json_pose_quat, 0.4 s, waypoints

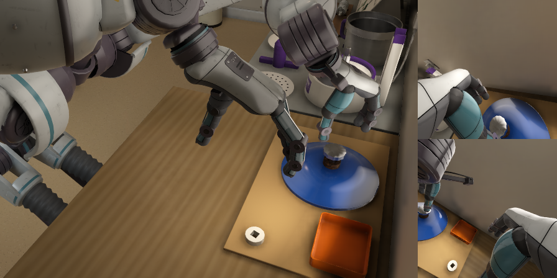R 658 -239 267, 0 0 -100, 100 0 0, 119, tips 21 -14 152, 30 130 154, 6 130 155. L 793 32 146, 0 0 -100, -71 -71 0, 79, tips 22 -8 153, 30 -108 155, 6 -108 154. Base. Camera 785 -699 676, -29 71 -64, 93 38 -1
{"right": {"position": [0.658, -0.239, 0.267], "rotation": [0.001, -0.707, -0.707, 0.000], "gripper": 0.119, "thumb": [0.021, -0.014, 0.152], "index": [0.030, 0.130, 0.154], "middle": [0.006, 0.130, 0.155]}, "left": {"position": [0.793, 0.032, 0.146], "rotation": [0.000, 0.924, -0.383, 0.000], "gripper": 0.079, "thumb": [0.022, -0.008, 0.153], "index": [0.030, -0.108, 0.155], "middle": [0.006, -0.108, 0.154]}, "base": [0.000, 0.000, 0.000]}

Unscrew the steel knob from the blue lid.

{"right": {"position": [0.658, -0.238, 0.268], "rotation": [0.000, -0.707, -0.707, 0.000]}, "left": {"position": [0.789, 0.031, 0.142], "rotation": [0.001, 0.757, -0.654, 0.001], "gripper": 0.076, "thumb": [0.022, -0.009, 0.153], "index": [0.030, -0.106, 0.155], "middle": [0.006, -0.106, 0.154]}}
